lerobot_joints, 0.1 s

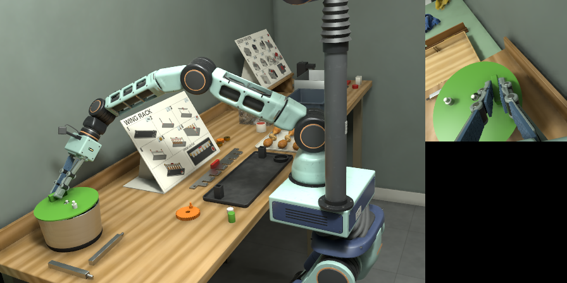R joints -21 56 -6 57 57 55 92, 690 398 145, 14 70 -70, 98 -22 -1, 13. Torso joints 341. Base. Camera -429 1170 714, 53 -77 -34, -84 -54 -9
{"j1.pos": -21.0, "j2.pos": 56.2, "j3.pos": -6.2, "j4.pos": 57.3, "j5.pos": 56.5, "j6.pos": 55.0, "j7.pos": 92.0, "grip.pos": 9, "t1.pos": 340.7, "forward.pos": 0.0, "left.pos": 0.0, "turn_left.pos": 0.0}

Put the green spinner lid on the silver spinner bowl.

{"j1.pos": -20.3, "j2.pos": 56.4, "j3.pos": -5.2, "j4.pos": 58.0, "j5.pos": 57.5, "j6.pos": 54.5, "j7.pos": 90.5, "grip.pos": 0, "t1.pos": 340.6, "forward.pos": -0.2, "left.pos": -0.1, "turn_left.pos": 0.0}
